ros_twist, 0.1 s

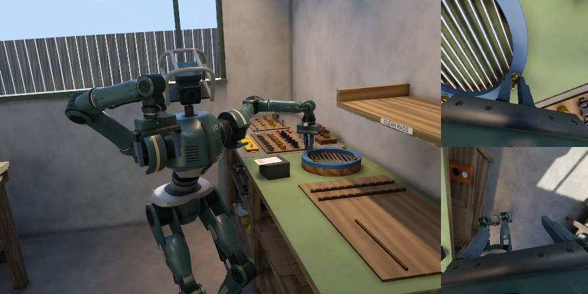R 383 -323 315, 0 0 -100, 0 -100 0, 110. L 133 630 77, 1 1 -100, -95 -31 -1, 15. Base. Camera 1287 -749 623, -78 56 -28, 59 80 -7

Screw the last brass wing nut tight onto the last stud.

right_twist: {linear: {x: 0.000, y: 0.000, z: 0.000}, angular: {x: 0.00, y: 0.00, z: 0.00}}
right_gripper: {position: 0.110}
left_twist: {linear: {x: -0.003, y: -0.004, z: 0.006}, angular: {x: 0.00, y: 0.00, z: 1.88}}
left_gripper: {position: 0.044}
cmd_vel: {linear: {x: 0.000, y: 0.000}, angular: {z: 0.00}}
